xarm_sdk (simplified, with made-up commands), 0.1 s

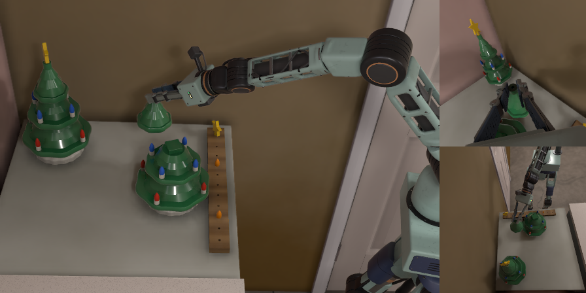R 775 -116 245, 80 -26 -55, -31 -95 0, 21. Camera 434 1155 1269, 9 -73 -67, -98 -18 6
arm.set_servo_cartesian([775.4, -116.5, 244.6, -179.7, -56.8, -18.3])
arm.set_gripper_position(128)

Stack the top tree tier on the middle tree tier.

arm.set_servo_cartesian([753.4, -84.1, 272.8, -179.6, -56.9, -20.6])
arm.set_gripper_position(0)
